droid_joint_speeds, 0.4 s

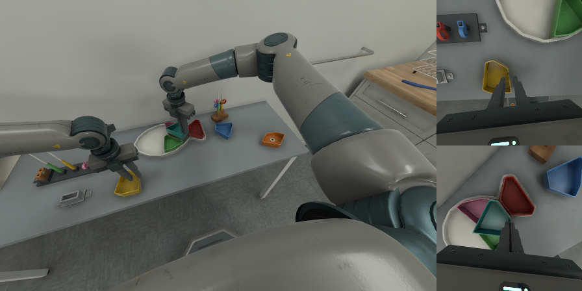R joints 95 14 -108 85 -83 73 115, 646 -23 79, 0 0 -100, -73 -69 0, 2. L joints 99 45 -116 126 -97 70 86, 482 217 60, 0 0 -100, 9 -100 0, 22. Torso joints 687. Base. Camera 127 -22 605, 58 -19 -79, -32 -95 0

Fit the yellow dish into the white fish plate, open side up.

[-0.07, -0.03, -0.04, -0.04, -0.04, -0.03, 0.00, 1.00, -0.08, -0.03, -0.08, -0.05, -0.12, -0.09, 0.02, 0.83, -0.001, 0.000, 0.000, 0.000]
